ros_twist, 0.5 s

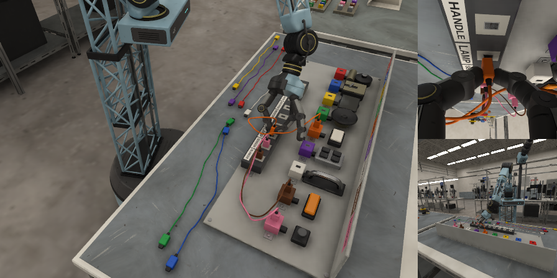R 596 -392 84, -17 -58 -80, 95 -30 1, 6, tips 0 -15 173, 30 95 176, 0 14 176, -30 94 176. Base. Camera 528 -1200 773, -13 71 -69, 98 18 0

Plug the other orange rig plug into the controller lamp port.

twist: {linear: {x: -0.001, y: -0.002, z: -0.015}, angular: {x: 0.00, y: 0.00, z: 0.00}}
gripper: {position: 0.000}
thumb: {thumb_x: 0.000, thumb_y: 0.000, thumb_z: 0.000}
index: {index_x: 0.000, index_y: 0.000, index_z: 0.000}
middle: {middle_x: 0.000, middle_y: 0.000, middle_z: 0.000}
ring: {ring_x: 0.000, ring_y: 0.000, ring_z: 0.000}
cmd_vel: {linear: {x: 0.000, y: 0.000}, angular: {z: 0.000}}
